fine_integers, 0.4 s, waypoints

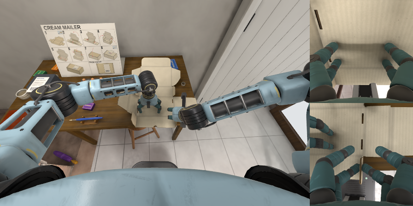R 385 -109 57, 50 8 -86, 3 -100 -8, 36, tips 19 -20 131, 19 32 127, -19 7 125, -19 -8 125. L 434 30 16, 0 0 -100, -1 -100 0, 83, tips 18 49 131, 19 -50 131, -19 -49 131, -19 51 131. Base. Head 0 58. Camera 117 0 581, 53 0 -85, 0 -100 0
38512,-10943,5701,-29582,-92,-7892,3577,1863,-1959,13116,1857,3238,12730,-1857,665,12517,-1857,-788,12538,43435,2953,1642,-31381,206,-29,8313,1837,4933,13108,1857,-5000,13146,-1857,-4936,13147,-1857,5128,13110,0,0,0,6,10118

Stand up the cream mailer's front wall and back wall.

39026,-10588,5805,-30272,175,-8061,3537,1862,-2009,13095,1857,3251,12737,-1857,43,12289,-1857,-55,12247,43460,3003,478,-31393,294,-24,8405,1830,5334,13165,1857,-4700,13145,-1857,-4936,13248,-1857,4928,13110,-15,55,5,-9,10100
